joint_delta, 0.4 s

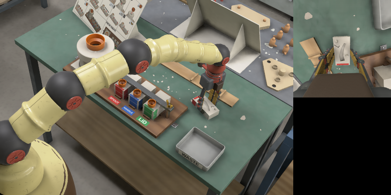R joints 7 59 12 47 0 60 89, 832 -102 18, 1 0 -100, -99 11 -1, 55. Torso joints 255. Camera -153 -745 1316, 46 47 -75, 76 -65 6

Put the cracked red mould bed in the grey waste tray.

R511440518552500490471490
